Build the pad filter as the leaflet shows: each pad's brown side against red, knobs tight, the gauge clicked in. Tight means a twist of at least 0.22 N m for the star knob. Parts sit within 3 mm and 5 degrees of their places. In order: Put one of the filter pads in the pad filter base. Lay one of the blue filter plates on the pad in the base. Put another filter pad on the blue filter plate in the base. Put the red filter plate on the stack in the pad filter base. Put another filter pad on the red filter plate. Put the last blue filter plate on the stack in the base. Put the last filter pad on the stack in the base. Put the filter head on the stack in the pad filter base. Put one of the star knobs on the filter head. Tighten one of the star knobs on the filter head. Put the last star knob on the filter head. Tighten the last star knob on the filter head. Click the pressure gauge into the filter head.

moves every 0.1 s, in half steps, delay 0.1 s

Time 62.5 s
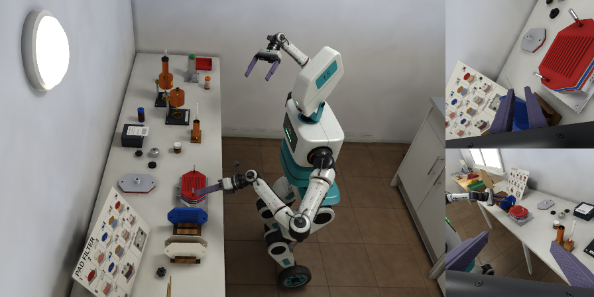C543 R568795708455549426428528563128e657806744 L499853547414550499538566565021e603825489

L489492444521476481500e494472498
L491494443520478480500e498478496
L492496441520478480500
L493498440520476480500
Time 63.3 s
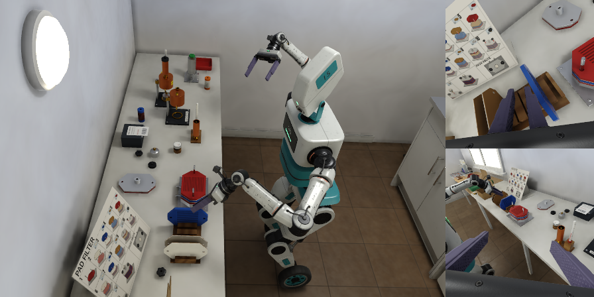C543 R568795708455549426428528563128e657806744 L495852520436577492523528593021e602818488

L497504438520476480500
L497504435520478480500
L497506435521478481500
L499506436520478483500
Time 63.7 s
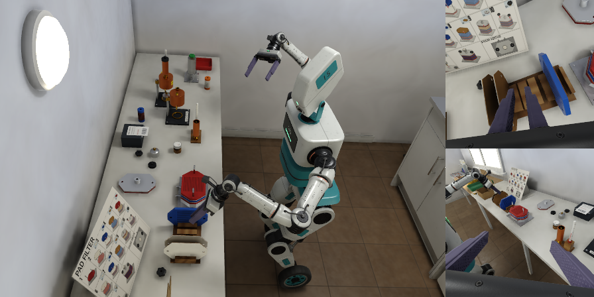C543 R568795708455549426428528563128e657806744 L495853507448585495511512599021e599816489

L499504436518478481500
L500504450513482485500
L500504466509486489500e485486508
L500502482
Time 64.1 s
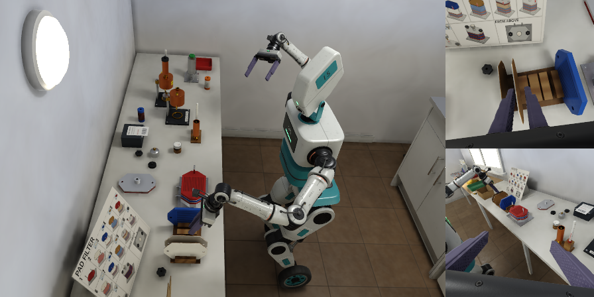C543 R567795708455549426428528563128e657806744 L495854497459591499498500600021e594814492

L499500492501498498500
hold
hold
hold
hold
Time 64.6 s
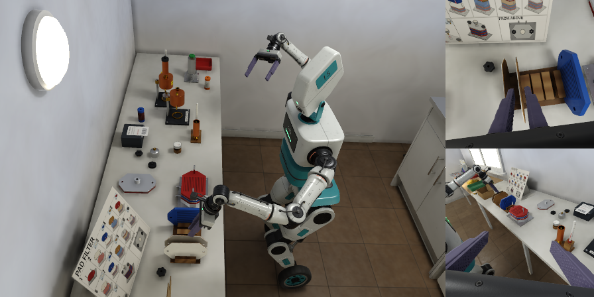C543 R568795708455549426428528563128e657806744 L495853496460591499498500600021e594813492

L500502500
hold
L500502500
hold
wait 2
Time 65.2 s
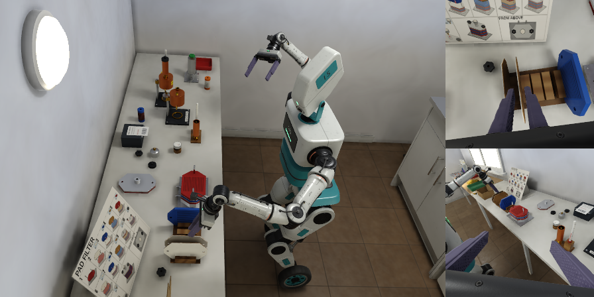C543 R568795708455549426428528563128e657806744 L495854496460591499497500600021e594813492

L494516500
L487532500
L480544499
L477546499499500502500
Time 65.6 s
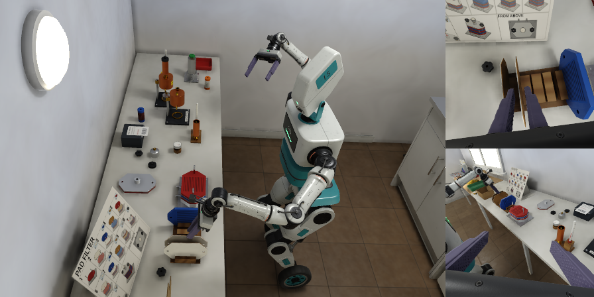C543 R568795708455549426428528563128e657806744 L492860496460592499498500600021e593815493

L481542497
L487532500
L493520499
hold
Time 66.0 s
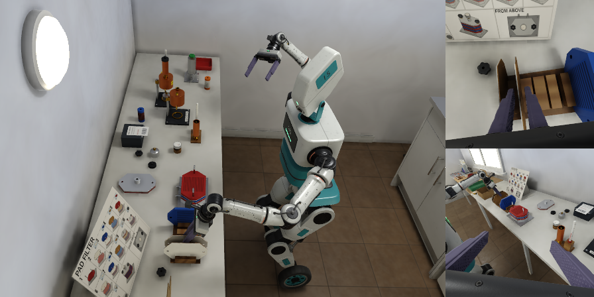C543 R567795708455549426428528563128e657806744 L489867495459591499497500600021e591818495

L500500500
L502498501500500500479
L500500500
hold
hold
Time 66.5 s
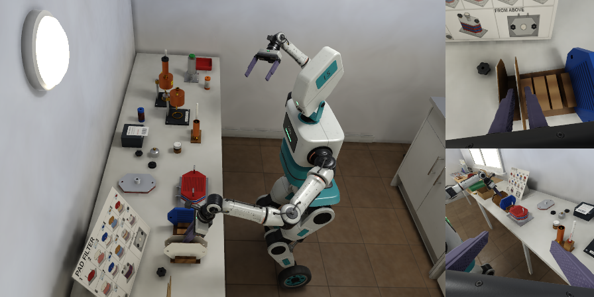C543 R568795708455549426428528563128e657806744 L489867495459591499497500600015e591818495

hold
hold
L502494501
L507474501
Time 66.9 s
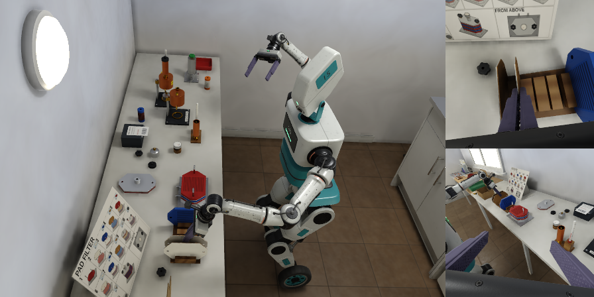C543 R568795708455549426428528563128e657806744 L489867495459591499497500600003e591818495

L514446499
L521420500
L526402501
L527394502e506454492
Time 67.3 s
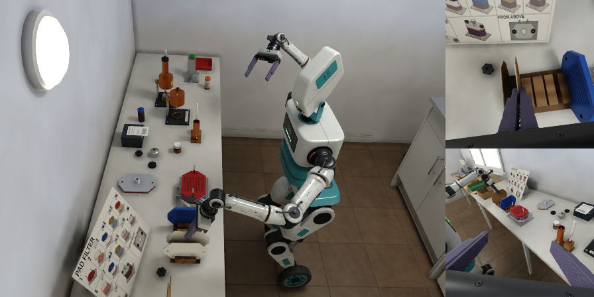C543 R568795708455549426428528563128e657806744 L493851495459591499497500600003e592813493

L526398506499502502500
L515422526491510508500
L501450545483518514500
L492472556479520519500
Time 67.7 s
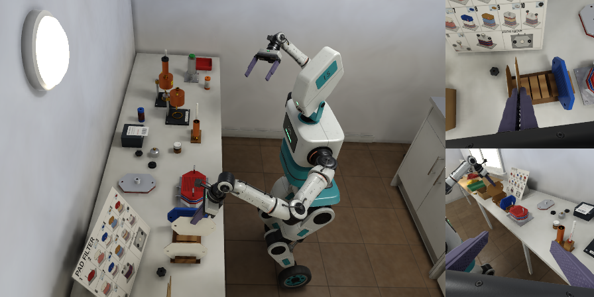C543 R568795708455549426427528563128e657806744 L497834499455589496502505600003e595807492

L487482559479522522500
L487490559479522522500
L488492558479522522500
L490498559478522520500
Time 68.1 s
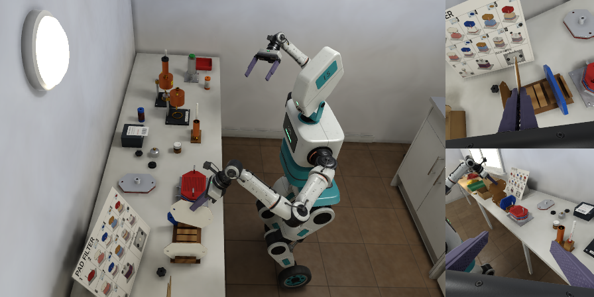C543 R568795708455549426427528563128e657806744 L494830514438578490517526595003e597809490

L492500559478522520500
L492502559479522522500
L494504557479522522500e509508495
L496508557478522520500
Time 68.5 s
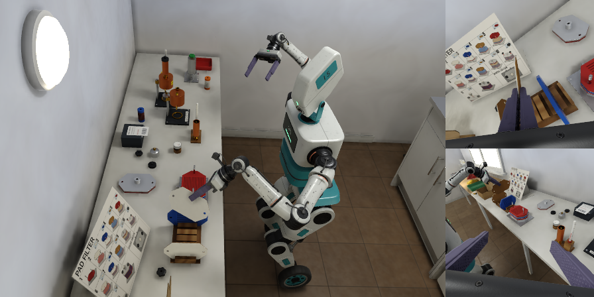C543 R568795708455549426427528563128e657806744 L492831527425565490527545585003e598812489

L496508557478524520500
L498512556479524522500
L499516554479522522500
L502516554479522522500
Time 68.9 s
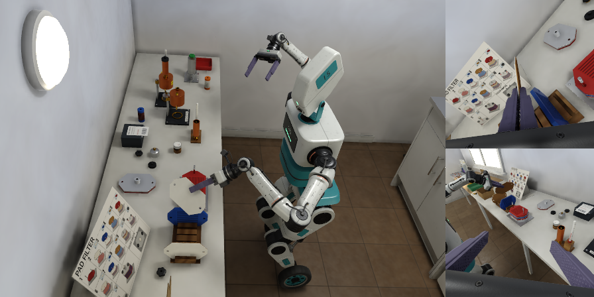C543 R568795708455549426427528563128e657806744 L492833539414550494532563571003e599816489

L503516555478522520500
L505518554476522522500
L506520555476522522500
L507522553479522522500
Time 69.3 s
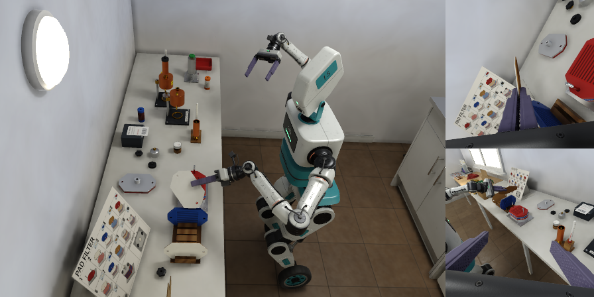C543 R568795708455549426428528563128e657806744 L493837550407537500531577555003e600822490

L510522553479522522500
L512526552478522520500e505524504
L512526552478522520500e503524505
L510528550478522523500e505528507
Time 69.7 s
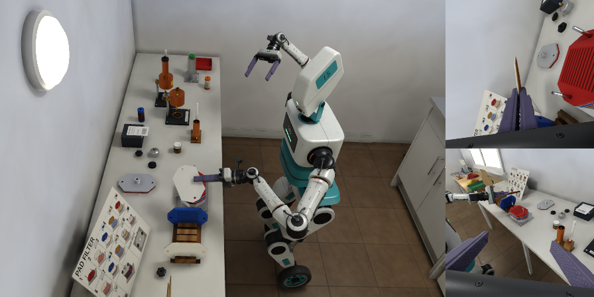C543 R568795708455549426428528563128e657806744 L495843563403521513524591534003e601828491

L513530550478522523500e506532508
L514532548479522522500
L514534548478522520500
L514536548478522520500
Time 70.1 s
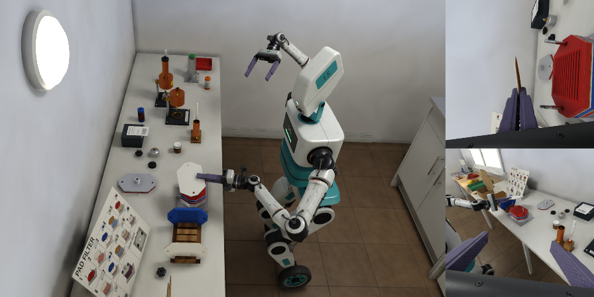C543 R568795708455549426428528563128e657806744 L498849572404509525514597518003e602835492

L514536548479520522500
L512530539483516517500
L509522526487512513500
L505510512
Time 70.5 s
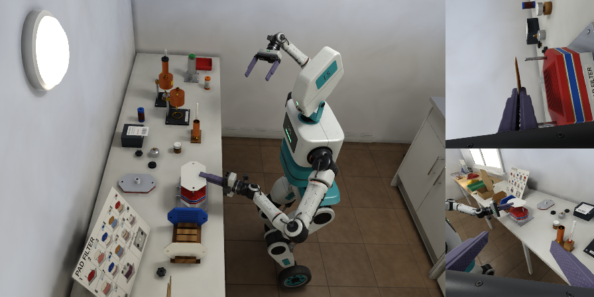C543 R568795708455549426428528563128e657806744 L501857582407500538501600501003e604841495

L502502504499502502500
hold
hold
hold
hold
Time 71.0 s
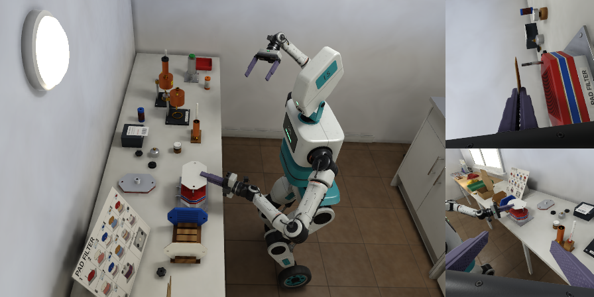C543 R568795708455549426428528563128e657806744 L501857583408500539500600500003e604841495

hold
L498498499
hold
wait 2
L498508499
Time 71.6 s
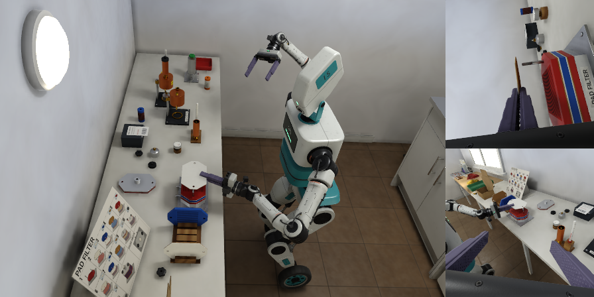C543 R568795708455549426428528563128e657806744 L501857583408500539500600500003e604841495

L498518499
L498522499498500499500
L500522500
L500526500499500492500
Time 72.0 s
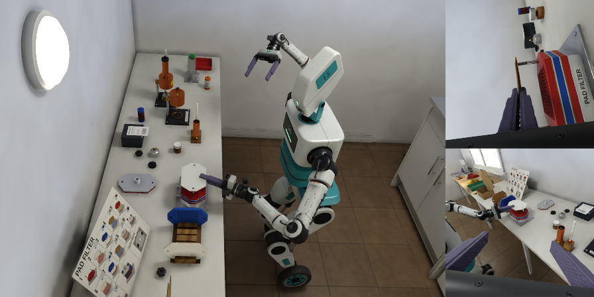C543 R568795708455549426428528563128e657806744 L501862582408501539501600500003e604843496

L500526500500500487500
L500524500500502487500e491486498
L502524501500500487500
L500522500500500487500
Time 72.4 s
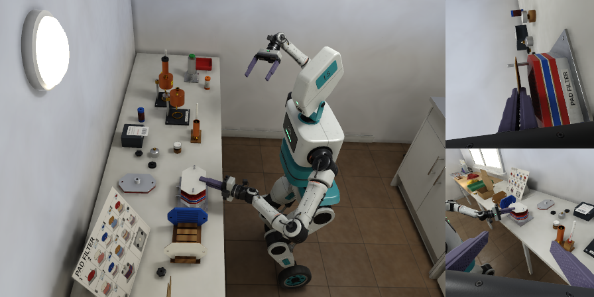C543 R568795708455549426428528563128e657806744 L501867582408509539510600500003e603841495

L499518502500500487500
L498510499
L500504500
hold
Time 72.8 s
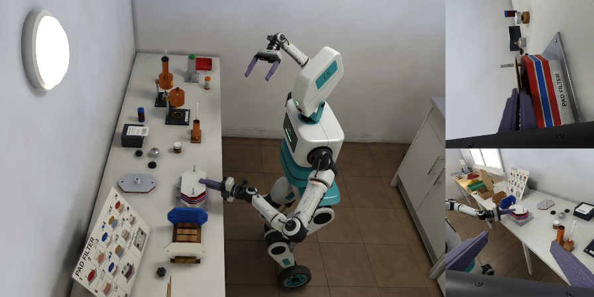C543 R568795708455549426428528563128e657806744 L501869582409514539516599500003e602840495

hold
L500500500500500500510
hold
hold
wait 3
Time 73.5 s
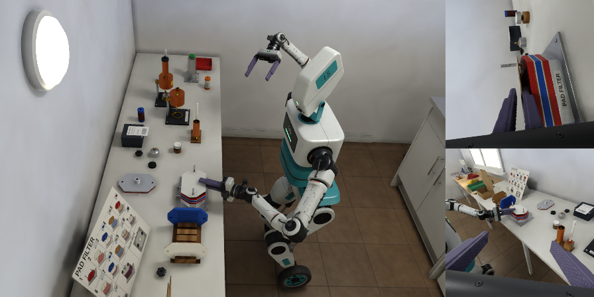C543 R568795708455549426428528563128e657806744 L501869582409514539515599500013e602840495

L504502498
L521500491
L540496484
L549492476
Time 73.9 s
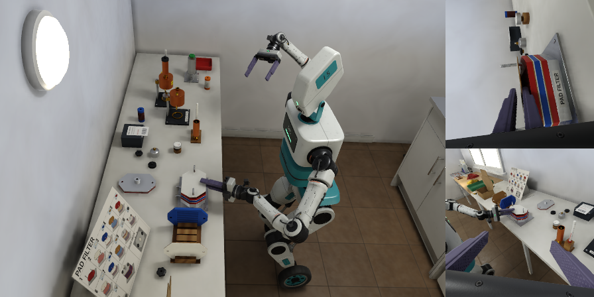C543 R568795708455549426427528563128e657806744 L507868580409514539516599500013e605839493

L545486475503496497500
L520482473509490492500
L496478471514482486500
L482476469518478481500
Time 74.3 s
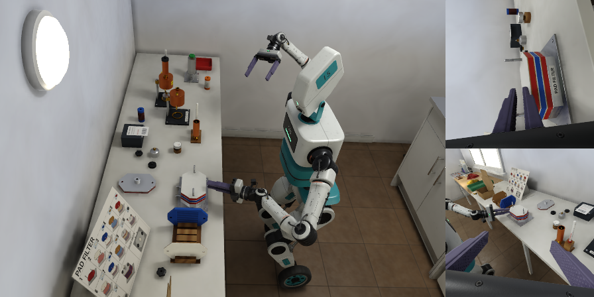C543 R568795708455549426428528563128e657806744 L510864574407519531523597510013e610836489

L479476469521478481500
L479476469521478481500
L482476469520476480513
L482476469520476480500e477476502
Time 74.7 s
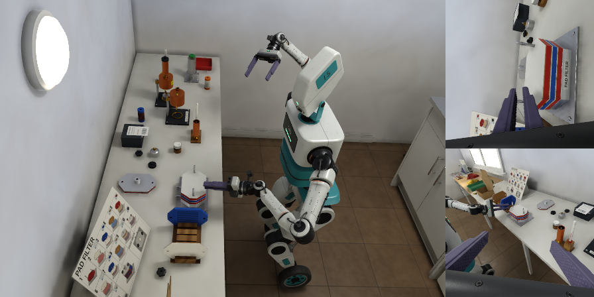C543 R568795708455549426427528563128e657806744 L506860568406528520532591527013e607832489

L482478469521476481500e477476502
L482482469521476481500
L482486469520478480500
L483486470518478481500
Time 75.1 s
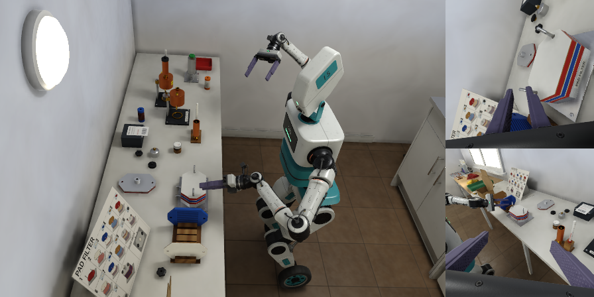C543 R568795708455549426428528563128e657806744 L501855560409541508539578549026e602827490

L484486469518476481500
L486488470520476480500
L486490470521476481500
L488492471521476481500
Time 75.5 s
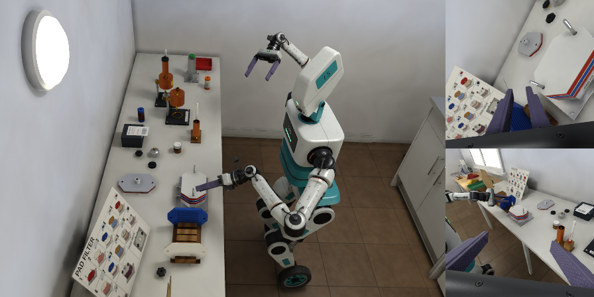C543 R568795708455549426428528563128e657806744 L498853553415553499539563567026e598824492

L490494471520476480500
L490494471520478480500
L490496471518478481500
L493498471518476481500
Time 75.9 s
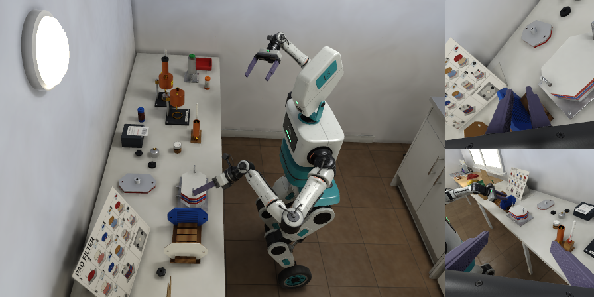C543 R568795708455549426428528563128e657806744 L496852548424564494535548580026e594822494

L495500472521476481500
L493498474521476481500
L495502472520478480500
L496502473520478480500
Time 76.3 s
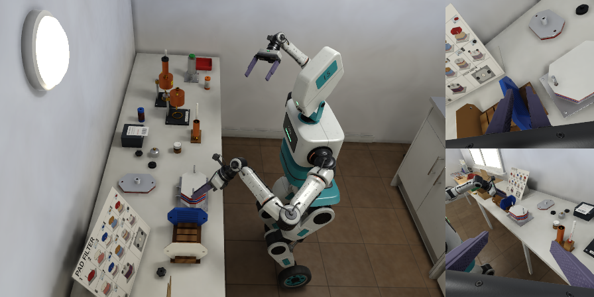C543 R568795708455549426428528563128e657806744 L495852541437577493524528593026e590820496

L498504475520476483500
L498506475518476481500e488490508
L498506475520476480500e488488508
L496504476521478481500
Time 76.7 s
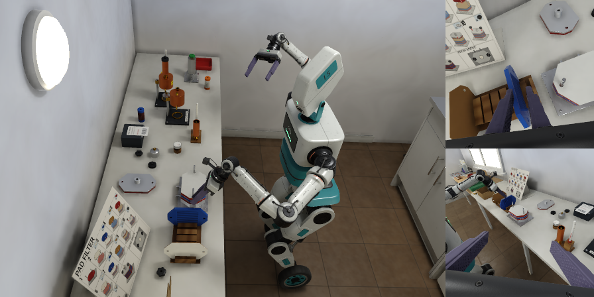C543 R568795708455549426428528563128e657806744 L494853536449586495511513599026e587818498

L498506477518478481500
L499504483514482486500
L497502487511488491500
hold
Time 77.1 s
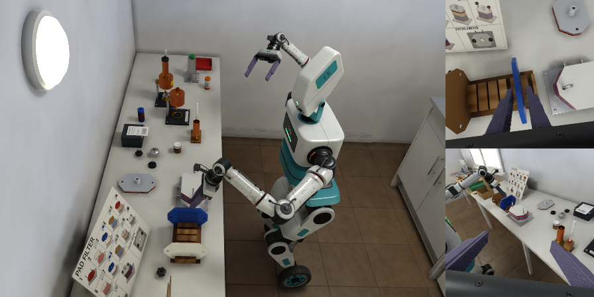C543 R568795708455549426428528563128e657806744 L494854532459591499499500600026e585817500

hold
hold
hold
hold
L501502498
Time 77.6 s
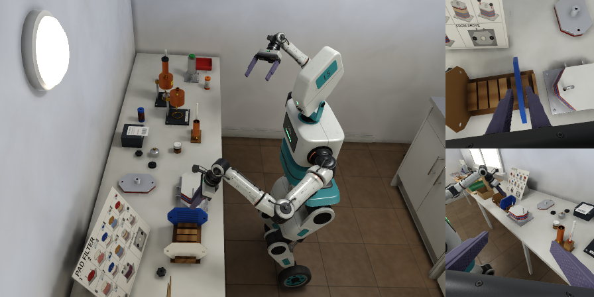C543 R568795708455549426428528563128e657806744 L494854532459591499498500600026e585817500

hold
hold
hold
L493516499
L484534500500498500500
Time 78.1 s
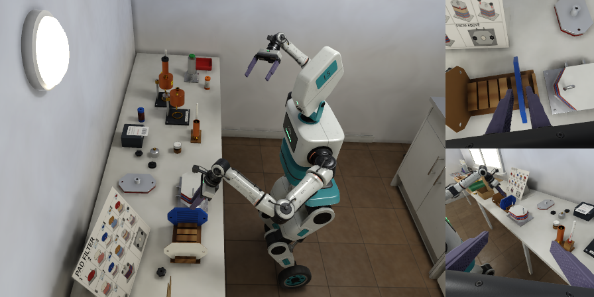C543 R568795708455549426428528563128e657806744 L494854532459591499498500600026e585817500

L479546500
L478548498
L481542497500500500500
L484532500
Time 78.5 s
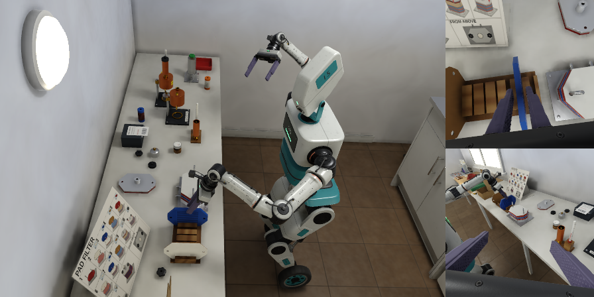C543 R568795708455549426428528563128e657806744 L490864531460591499497500600026e583821502

L492518501
hold
hold
L500500500500500500474
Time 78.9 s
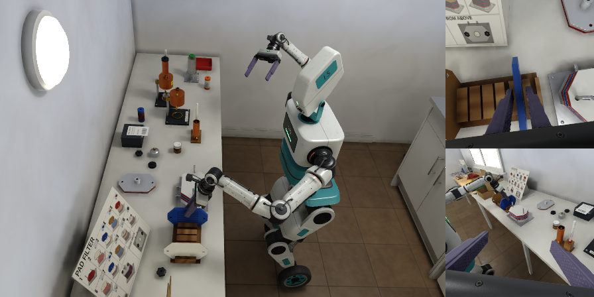C543 R568795708455549426428528563128e657806744 L488867531459591499497500600026e583822503

L500500500
hold
hold
hold
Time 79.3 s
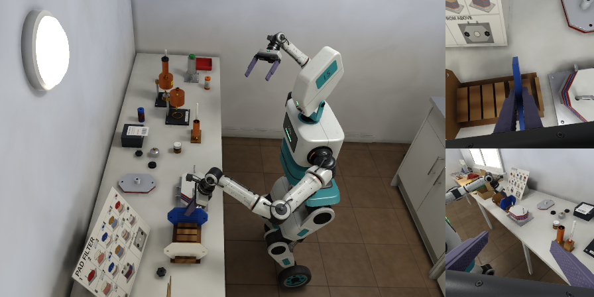C543 R568795708455549426428528563128e657806744 L488867531460591499497500600012e583822503

hold
L500494500
L507474501
L514446502
L521418500
L526398501e499452492
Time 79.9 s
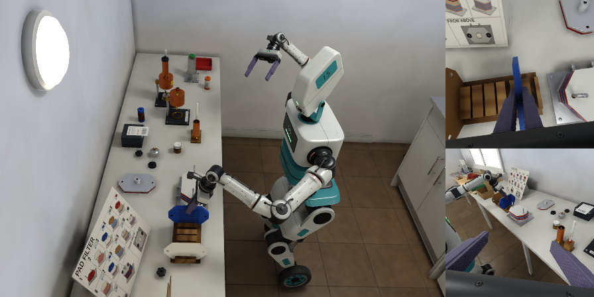C543 R567795708455549426428528563128e657806744 L490860532460591499497500600012e583818502

L527392502e501450493
L526398503499502502500e501456496
L516420516491510508500e497466500
L502446528483516517500
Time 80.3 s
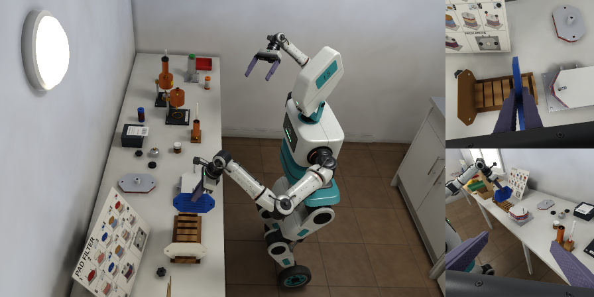C543 R567795708455549426427528563128e657806744 L496837532458591498499501600012e583808501

L492468535479520522500
L488480537478522520500
L488488537478522520500
L489490538479522522500
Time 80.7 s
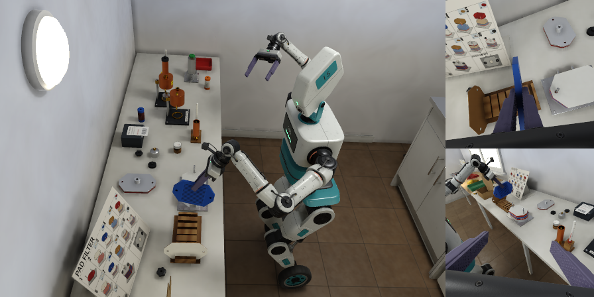C543 R568795708455549426428528563128e657806744 L494831540444583491513519597012e583808501

L490494536479522522500
L492498535479522522500
L493502536478522520500
L496504536478522520500
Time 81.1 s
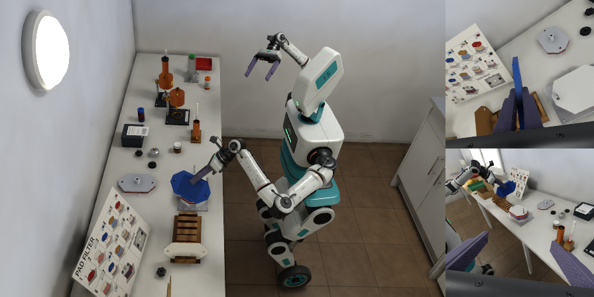C543 R567795708455549426427528563128e657807744 L492830549428569489525540588012e583810501

L496506536479522522500
L499508533479522522500
L500510534478522520500
L501512533478522520500
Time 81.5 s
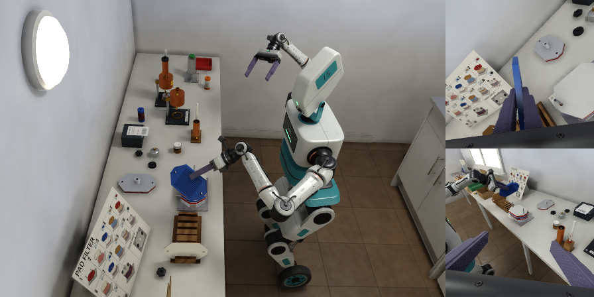C543 R567795708455549426427528563128e657807744 L491831555418556492530556577012e585814499

L503514531478522520500
L504514532478522520500e512514492
L506516534478522523500e515512489
L507518532478522523500e516520490
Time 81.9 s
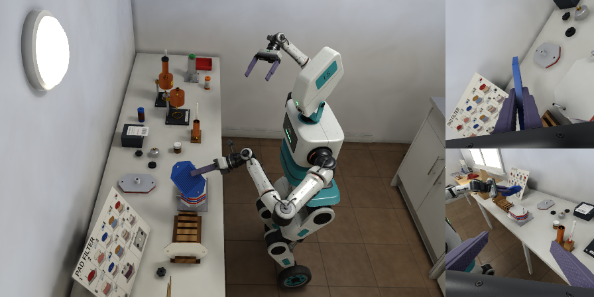C543 R567795708455549426427528563128e657806744 L492835563409541498531573560012e588818498

L510522529478522520500
L510520529478522520500
L511522527478522520500
L511524527478522523500
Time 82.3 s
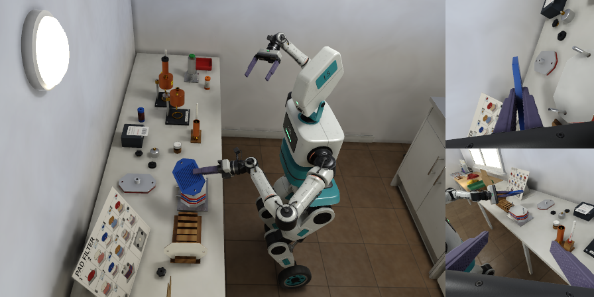C543 R567795708455549426428528563128e657806744 L494840570404524510526588539012e591823496

L512526529478520523500
L514530527478520520500
L514532527478522520500
L515534526478522523500
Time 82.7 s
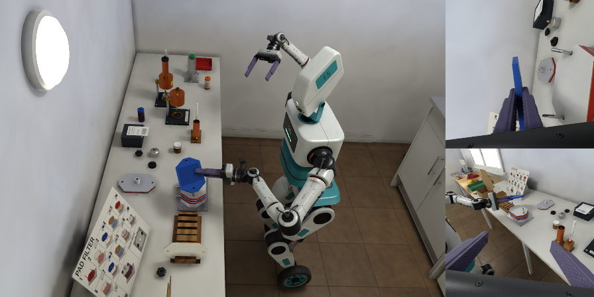C543 R567795708455549426428528563128e657806744 L497846576403513521517596522012e596829494

L515534526478522523500
L515534526478520520500e513520500
L513528522482516516500e507512501
L510522516488512511500e504510501
